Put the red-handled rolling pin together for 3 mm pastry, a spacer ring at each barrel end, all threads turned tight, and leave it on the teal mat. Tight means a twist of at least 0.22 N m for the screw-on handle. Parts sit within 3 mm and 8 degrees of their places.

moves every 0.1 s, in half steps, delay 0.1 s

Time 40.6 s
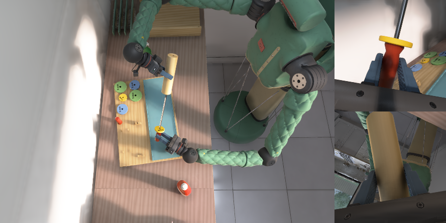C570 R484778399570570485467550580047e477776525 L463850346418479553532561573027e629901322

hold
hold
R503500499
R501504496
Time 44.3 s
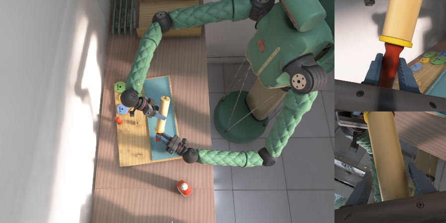C570 R473824365570570485467550580064e476797494 L463850346418480553532561573027e629901322

hold
R494490506
R483482507501500503500
R468478507507504511500
R458482505513508519500
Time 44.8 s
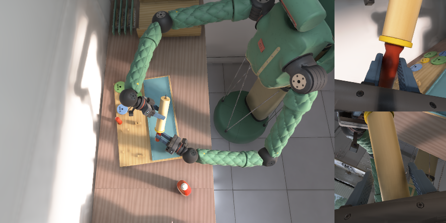C570 R471823365569570485467550580064e476796493 L463850346418480553532561573027e629901322

R458492505517512525500
R460502508520514528500
R463514511520514530500e506460475
R463520516519516531500
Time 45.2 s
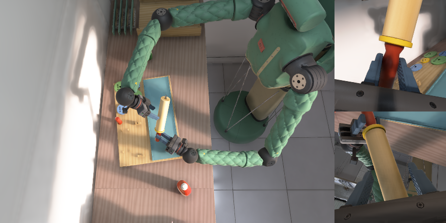C570 R464821365559580488467537587064e477787491 L463850346418479553532561573027e629901322

R462526519517516533500
R462532521515516532500
R460536527515518532500
R459544531515518532500
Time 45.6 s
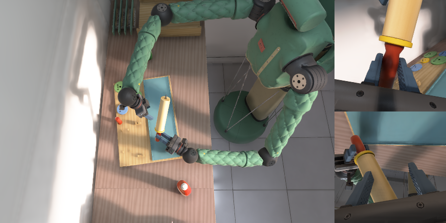C570 R455827368536593495471516594064e477779492 L463850346418479553532561573027e629901322

R457548536513518532500
R455552540513518532496
R456556547512518533500
R454558552510518533500
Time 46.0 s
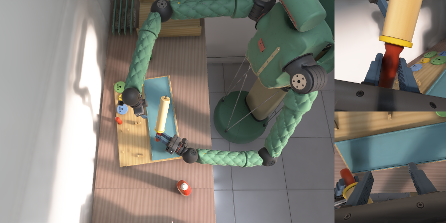C570 R445838375514599502483501598064e477776496 L463850346418479553532561573027e629901322

R450562557508518534500
R449564559508518534500
R451562562506518533500
R450566564505518535500e498512512
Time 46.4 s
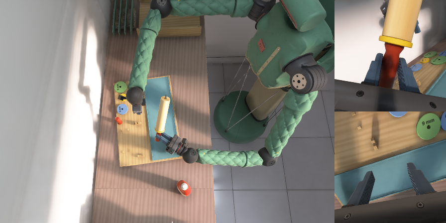C570 R435852386491599508496492600060e476775502 L463850346418479553532561573027e629901322

R451564566503518535500
R451562568503518535500
R453560567502518534500
R454560563501516536500
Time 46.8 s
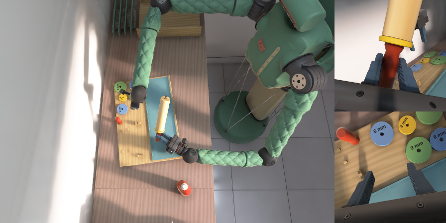C570 R424866399468594514512489599060e476776509 L463850346418479553532561573027e629901322

R455554561501516536500
R459548556499514535500
R465542550498514533500
R469536543498512527500e498530493
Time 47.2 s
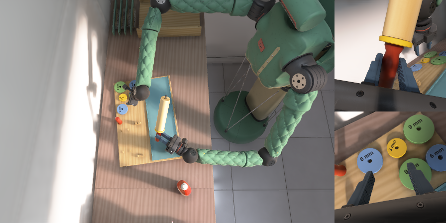C570 R415876410450584519524493597060e476781513 L463850346418480553532561573027e629901322

R475526532498508520500e498524487
R482518522500504513500
R492508510
R500502506
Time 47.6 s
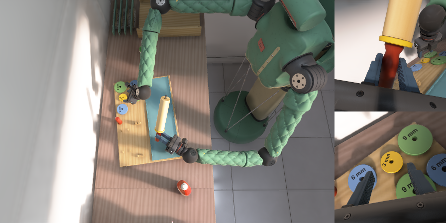C570 R409884417437575521532500595060e475783514 L463850346418480553532561573027e629901322

hold
hold
R494502504500502500500
R485512508498508499500
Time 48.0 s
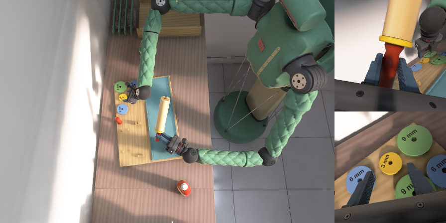C570 R408885418436574522532499595060e475784514 L463850346418479553532561573027e629901322

R473522512498514499500
R466528514500516500500 L501496503
R470528514500514500500
R482524509500510500500
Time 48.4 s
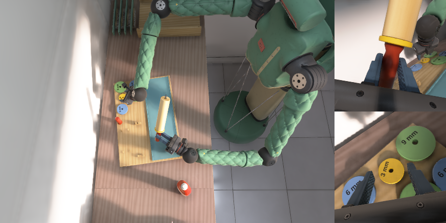C570 R402890420439574528541500591060e475788511 L463850346418480553532561573027e629901322

R491518508
R496512507499502502500
R498512508499502502500
R498510506
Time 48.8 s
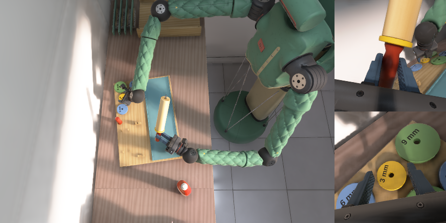C570 R399894421440574530545500590060e475792509 L463850346418479553532561573027e629901322

R498506506
hold
hold
R501498503500500500460
R501498503500500500460
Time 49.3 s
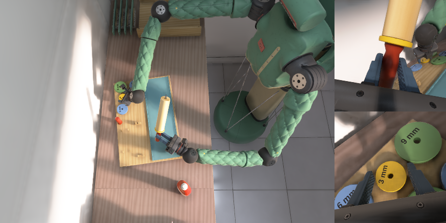C570 R399896421440574530545500589060e475793509 L463850346418479553532561573027e629901322

R501498503500500500460
R501498503500500500460
R501498503500500500490
R501498503500500500490
R501498503500500500490
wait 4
R499486502500498500500
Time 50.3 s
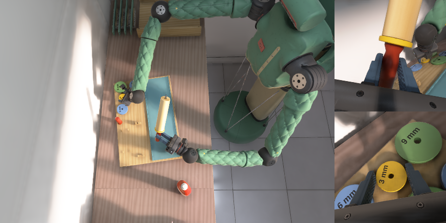C570 R399896421440574530545500589054e475793508 L463850346418479553532561573027e629901322

R496472501501494498500
R489458496500486494500
R484452491501478490500e499482496 Le483502507
R483450488504470489500
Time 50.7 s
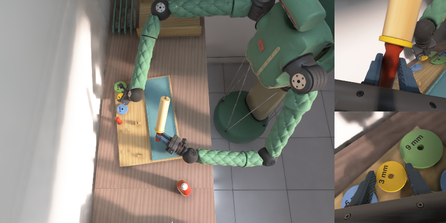C570 R397891420440576527539498592054e475791510 L463850346418480553532561573027e629901322

R484454484504464487500
R488462486504462487500
R490462486504462489500
R495464488503462490500
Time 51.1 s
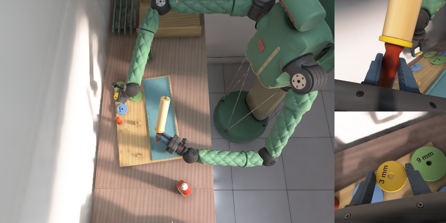C570 R394883417442580516517493598054e475785514 L463850346418479553532561573027e629901322

R498462487503462490500
R501458485502460492500e501490504
R505456485504460493500e501488503
R511456487504460495500e501492504
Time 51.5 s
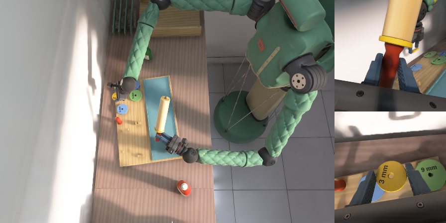C570 R393874413445584500485490598054e476780519 L463850346418480553532561573027e629901322

R516454484501460496500e500494506
R520450483501460496500
R524448485501460498500
R528446486500460500500
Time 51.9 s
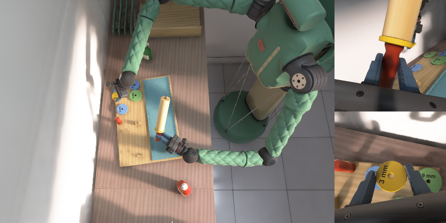C570 R396865409450585487457488590054e477775524 L463850346418480553532561573027e629901322

R534446486500460500500
R540444486502462501500
R545442485501460503500
R549440486499460504500e505490518
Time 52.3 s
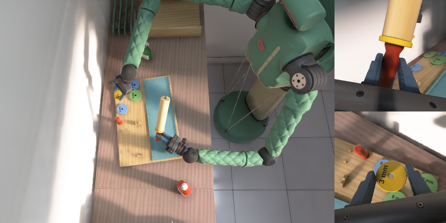C570 R403854406455585474434487574054e478771532 L463850346418480553532561573027e629901322

R555438486499460504500e506490521
R559438487498460506500e506486519
R563438487498460506500e506492521
R567438488498462508500e506496521
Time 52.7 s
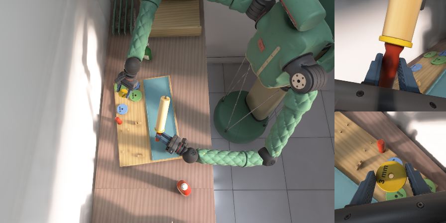C570 R414842403461583461416485552054e481766539 L463850346418480553532561573027e629901322

R571434487497460510500e507494523
R575436489495460509500
R577436489494462511500
R580436488494462513500
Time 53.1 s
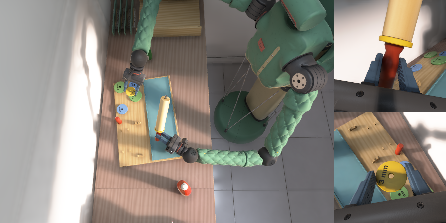C570 R428829400468580449406480527054e483763547 L463850346418480553532561573027e629901322

R581438490494462513500
R581440489494462513500e506496514
R581442490493464515500
R581442489493464517500
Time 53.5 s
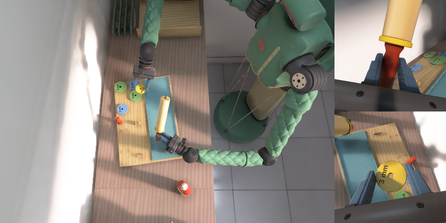C570 R442818398475575439404472505054e486761555 L463850346418480553532561573027e629901322

R577446489491466516500
R573448490491466516500
R570454491490466518500
R568456491489466520500e500512506
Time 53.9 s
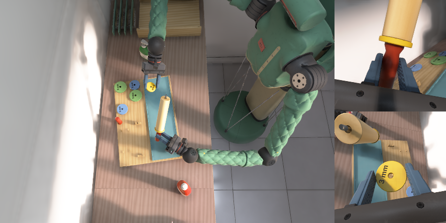C570 R460806396484568428411459481054e488760560 L463850346418480553532561573027e629901322

R564460491490468518500e499512504
R556464491491474516500
R547474490492480512500
R531482489495488509500
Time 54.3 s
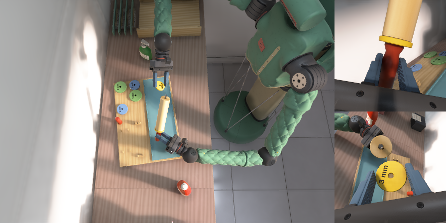C570 R472799394491561421422446467054e489761563 L463850346418480553532561573027e629901322

R522490490496492505500
R513494494
hold
hold
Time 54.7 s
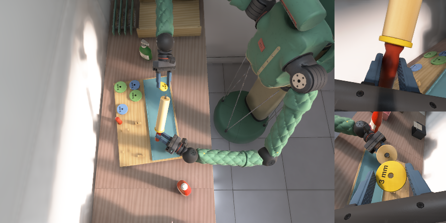C570 R475797392493559420426443465054e489762563 L463850346418480553532561573027e629901322

hold
hold
hold
R505498497
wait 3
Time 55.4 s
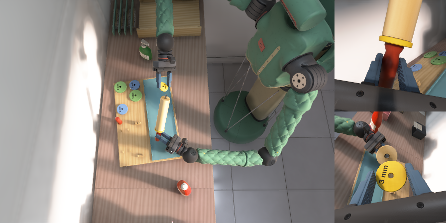C570 R475797392493559420426443465054e489762562 L463850346418480553532561573027e629901322

R506498500498498499500
R508496496494494498500
R509496490487490494500
R513496485482488490500
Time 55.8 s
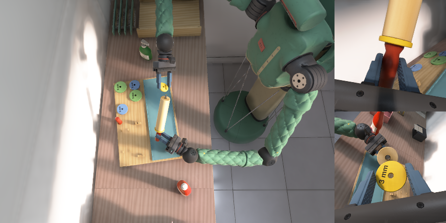C570 R476797391496557418426443464054e488763562 L463850346418480553532561573027e629901322

R517496480477484486500
R518494478473482485500
R516496478473480485500
R515496480475482488500
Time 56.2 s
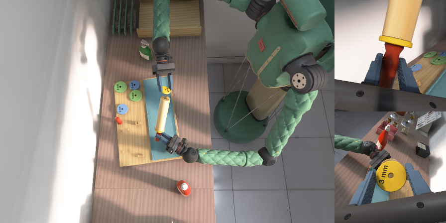C570 R478797387509545411425444464054e486776562 L463850346418480553532561573027e629901322

R511496485478484489500
R508498490482488490500
R507502492e494558481
R504506493496498499500e494530479
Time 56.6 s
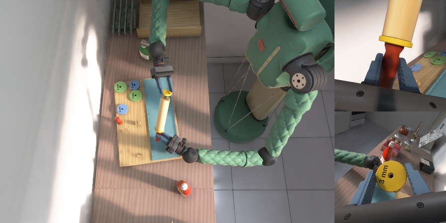C570 R480797384523529407424445464054e484795559 L463850346418480553532561573027e629901322

R502504494e494518479
R502508494e495520484
R502508494500500500500e495518484
R501508496e495516484
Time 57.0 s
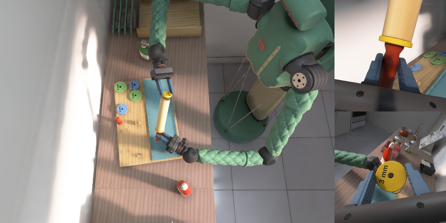C570 R480799382523528407424445465054e484798558 L463850346418480553532561572027e629901323

R501508496
R502506494
R502504494
R502504494
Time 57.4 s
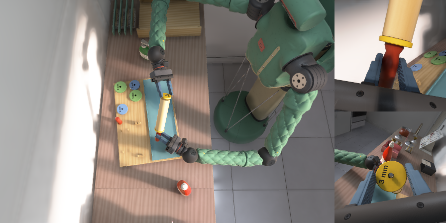C570 R479801381524528407424445465054e483799557 L463850346418480553532561572027e629901322

R502504494505500497500
R502502494509500497500
R502500494512500495500
R501500496509500497500
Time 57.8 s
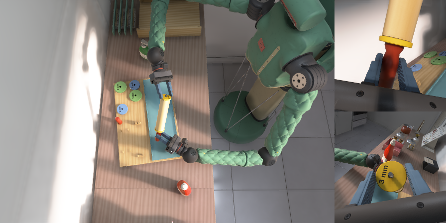C570 R479802380524531408423448462054e483797555 L463850346418480553532561573027e629901322

R501498498
R502498501502500501500
hold
hold
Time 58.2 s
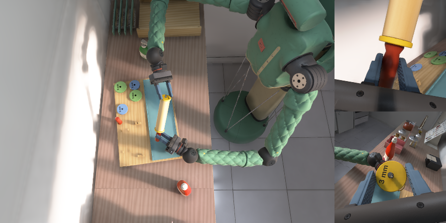C570 R479802379525534409423450460054e482795554 L463850346418480553532561573027e629901322

R502498501500500500512
hold
R503498499
hold
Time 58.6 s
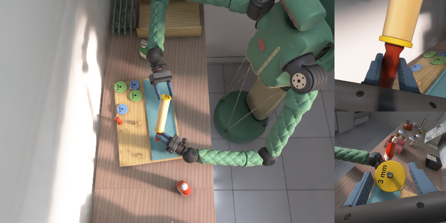C570 R478803379525534409423451460066e482795554 L463850346418480553532561573027e629901322

R503496503
R501496511502500501500
R494498519503500503500
R481512521508498509500
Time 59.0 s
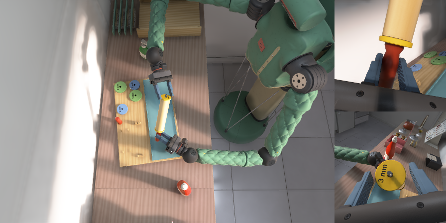C570 R478802380525535410423451460066e482795554 L463850346418480553532561573027e629901322

R468532513515494518500
R460550500522492524500
R456562486524492524500e483486448
R450570478526490525500e481486435
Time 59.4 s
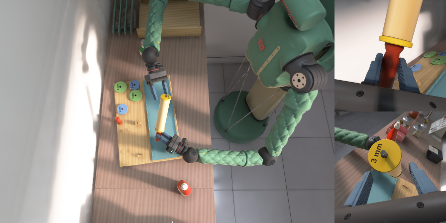C570 R471810382523548415431446451066e482793553 L463850346418480553532561573027e629901322

R447572475527488526500
R441576475527488526500
R436574477526488525500
R427576479528486524500
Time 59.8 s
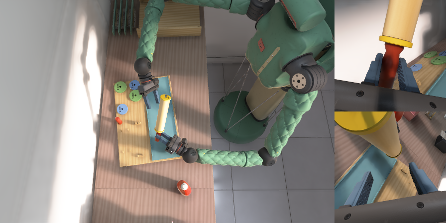C570 R459826376520566428446446436066e479790542 L463850346418480553532561573027e629901322

R423574479528484524478e485500403
R420572482526484523500e488502401
R416568487527484521500e491504398
R416562494527484519500
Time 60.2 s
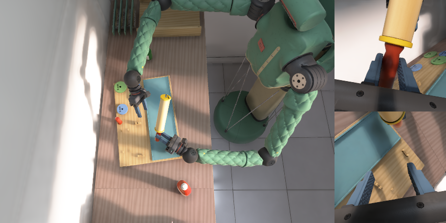C570 R442842372516581444463452420049e476789525 L463850346418480553532561573027e629901322

R413558497529482520500
R413554503527482519500
R415548508528482517500
R416544513528482517500
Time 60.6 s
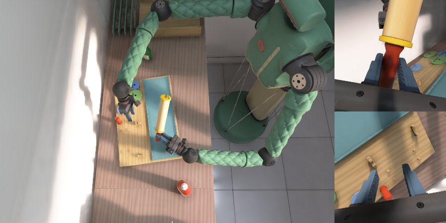C570 R426853371512591461477464410044e475789507 L463850346418480553532561573027e629901322

R421536517529480516500
R426532520529480516500
R436526521529480514500
R446522523528482511500
